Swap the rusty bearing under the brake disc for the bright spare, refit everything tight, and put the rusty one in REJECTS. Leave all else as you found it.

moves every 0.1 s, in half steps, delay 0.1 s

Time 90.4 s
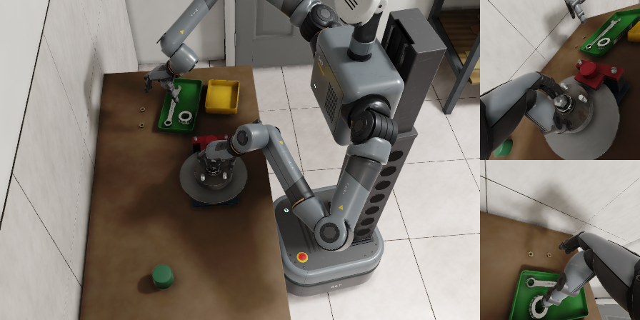C553 R429821558500600500413500549096t517487622i529604624m506607625r487540567e500734609 L481827485500600501596501473061t516488624i528410624m506412624r487460564e560801411

L513502457i499511501m500505501r500500502
L497502472i499514501
R502498503 L459502509i499511500
L427502543500500500500i500502500
R496504505 L434502555i500498500
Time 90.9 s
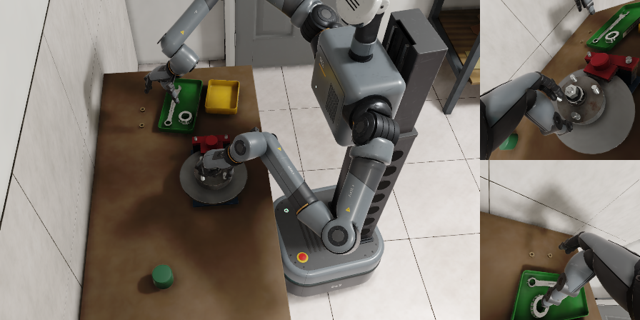C553 R429820557500600500413500549096t517487622i529605624m506607625r487540567e500734608 L477827480500600500597500475054t517490623i526421625m506418624r487460567e564799408

L465502552i500496500e447504533
L490500546
L502496539t502497500
R502498499 L493498533t505492501
L479500531t504490501
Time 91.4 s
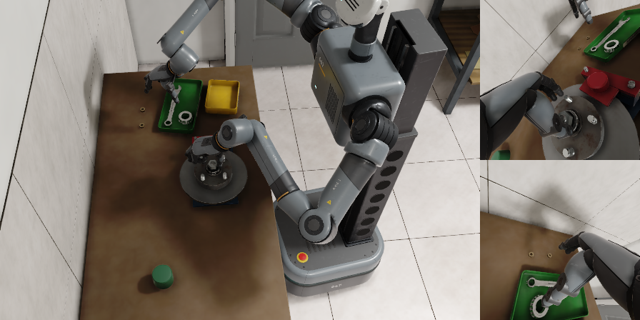C553 R429820557500600500413500549096t517487622i529605624m506607625r487540567e500734609 L470828492500600500597500474063t514496623i527417625m506417624r487460567e550801417

L484500532t503488500
L505498524t501488500
R500500497 L551498501t500495500
L587498482t499502500
L573498467t498504500
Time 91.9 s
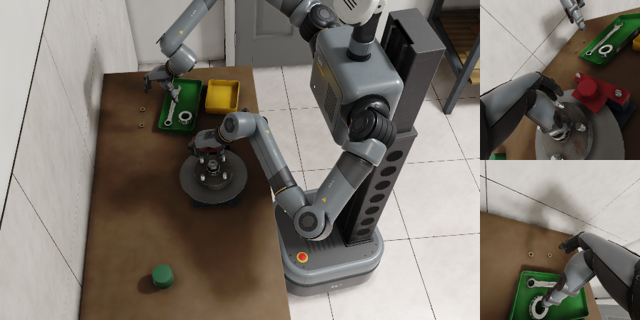C553 R428821558500600500413500549096t517487622i529605624m506607625r487540567e500734609 L474828497500600500597500474053t519485624i527417625m506414625r487460567e548803420

R502498499 L539500455m500512499
L510500444m500510499
L494502439m500504500
R500500500 L503502445m500508499
L515502451
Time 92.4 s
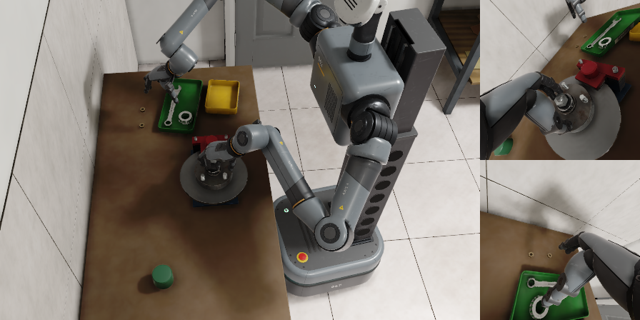C553 R428821558500600500413500549096t517487622i529605624m506607625r487540567e500734609 L481827485500600501597501474059t517489624i528410624m506416625r487460567e560801411

L513502457i499511500m500501500
L497500472i499514500m500499500
L459500509i499511500e461498512
L426500544i500501500m500499500
L434502555i500497500
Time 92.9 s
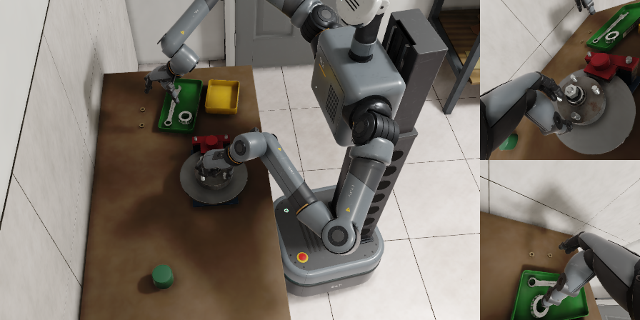C553 R429820557500600500413500549096t517487622i529605624m506607625r487540567e500734609 L479828478500600500597500475054t517489624i527420624m506418624r487460567e563799407

R498502504 L466502554
L491498544
R505496496 L502496539
L492498536t505493500
R497502502 L479498531t505492500
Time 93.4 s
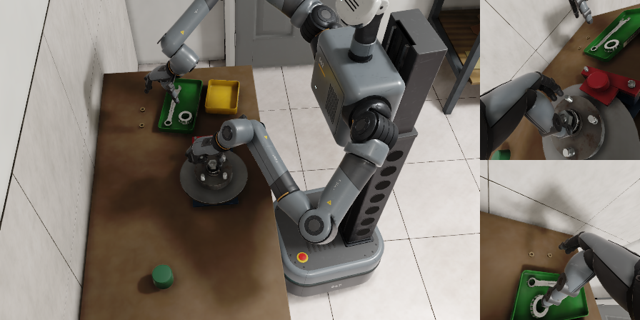C553 R429820557500600500413500549096t517487622i529605624m506607625r487540567e500734609 L470828491500600500597500474062t514496623i527418624m506417624r487460567e550802417

L483498531t503489500
L505498526t501489500
L551500504t499495500
L587498482t498501500
L572496465t498503500
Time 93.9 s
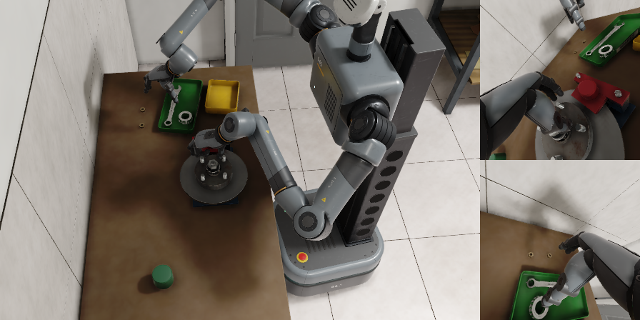C553 R428821558500600500413500549096t517487622i529605624m506607625r487540567e500734609 L474828497500600500597500475053t518486623i527418624m506415625r487460567e548803420

L542500456m500510499e545486460
L507500447m500502500
L493502438
L503502442m500508500
L517502449
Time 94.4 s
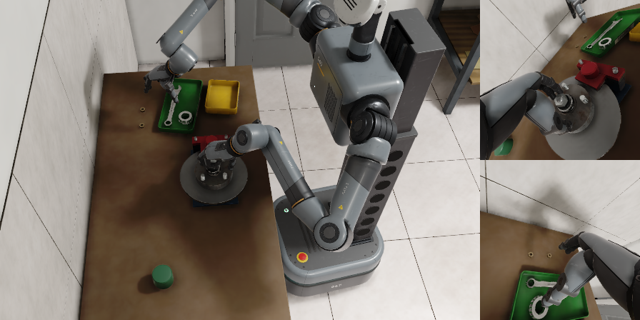C553 R428821558500600500413500549096t517487622i529605624m506607625r487540567e500734609 L480827485500600501597501474059t517489623i527411624m506415625r487460567e560800410

L514502456i499510501m500501500
R503498498 L498502471i499514501m500499500
R501500502 L457500510i499511501
L424500543i500502500
L435502557i500497500
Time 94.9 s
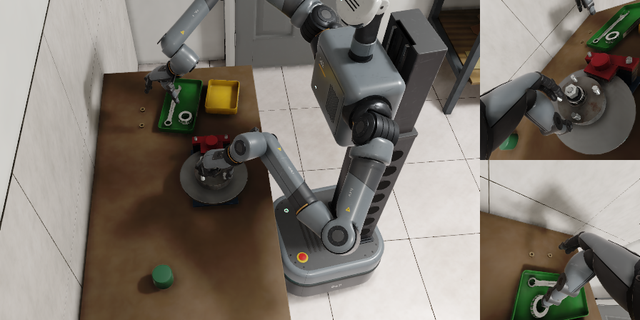C553 R429820557500600500413500549096t517487622i529605624m506607625r487540567e500734609 L477827480500600500597500475053t517489623i526421625m506417625r487460567e563798407

R500502503 L466502554
L491498544
R503496498 L502496539
L492496536t505493501
R497502502 L477498533t504492501
